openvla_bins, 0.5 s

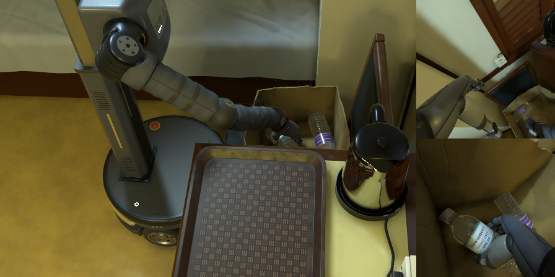R 272 14 2068, -13 66 74, 83 -34 44, 51, tips 16 14 124, 21 80 125, 4 80 125, -13 80 122, -27 85 110. L 255 -391 1481, 11 58 81, -98 -4 17, 96, tips 15 12 123, 21 -106 124, 4 -106 125, -13 -107 122, -28 -104 102. Camera 2189, -11 -58 -81

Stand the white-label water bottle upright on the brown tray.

142 107 94 128 128 128 88 128 128 128 128 126 128 128 127 128 128 128 128 128 128 128 128 128 128 128 128 128 255 128 128 128 128 128 128 128 128 128 128 128 128 128 128 128
